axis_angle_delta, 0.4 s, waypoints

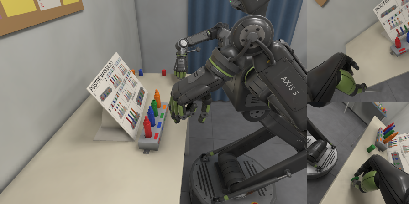R 258 -319 28, 0 1 -100, 18 98 1, 1, tips 15 34 125, 16 57 127, 7 43 74, -10 40 66, -21 39 60. L 338 430 301, 0 0 -100, -100 9 0, 27, tips 15 -17 125, 15 -75 125, 6 -44 74, -10 -41 66, -21 -39 59. Base. Camera 399 817 599, 5 -85 -53, -100 0 -8

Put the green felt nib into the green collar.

right position: 0.1 0.0 0.5; rotation: -0.51 -0.81 -0.30 0.1; gripper: 0.0; thumb: 0.1 1.2 -0.4; index: 0.2 -1.2 -0.5; middle: 0.0 0.0 -0.3; ring: 0.0 0.0 -0.3; little: 0.1 0.0 -0.3
left position: 0.0 0.0 0.0; thumb: 0.0 0.0 0.0; index: 0.0 -0.1 0.0; middle: 0.0 0.0 0.0; ring: 0.0 0.0 0.0; little: 0.0 0.0 0.0
base: 0.0 0.0 0.0
